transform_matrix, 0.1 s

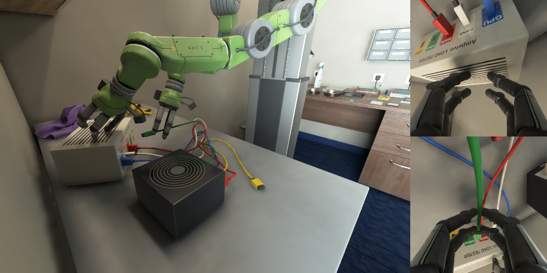R 569 -59 78, 49 4 -87, 44 85 28, 1, tips 18 -8 147, 18 8 147, -18 9 143, -18 -9 143. L 739 -94 141, 36 -61 -71, 86 51 0, 28, tips 18 22 147, 18 -22 146, -18 -22 146, -18 22 146. Base. Camera 858 468 325, -63 -66 -41, -72 69 -2
right matrix: -0.752 0.444 0.487 0.569 0.525 0.850 0.036 -0.059 -0.398 0.283 -0.872 0.078; gripper: 0.001; thumb: 0.018 -0.008 0.147; index: 0.018 0.008 0.147; middle: -0.018 0.009 0.143; ring: -0.018 -0.009 0.143
left matrix: -0.356 0.862 0.361 0.739 0.610 0.507 -0.609 -0.094 -0.708 0.003 -0.706 0.141; gripper: 0.028; thumb: 0.018 0.022 0.147; index: 0.018 -0.022 0.146; middle: -0.018 -0.022 0.146; ring: -0.018 0.022 0.146
base: 0.000 0.000 0.000

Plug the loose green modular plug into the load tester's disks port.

right matrix: -0.732 0.530 0.428 0.568 0.517 0.841 -0.157 -0.068 -0.443 0.106 -0.890 0.067; middle: -0.018 -0.008 0.135; ring: -0.018 0.008 0.135
left matrix: -0.356 0.862 0.361 0.738 0.610 0.507 -0.609 -0.094 -0.708 0.003 -0.707 0.128; gripper: 0.029; middle: -0.018 -0.021 0.146; ring: -0.018 0.021 0.146
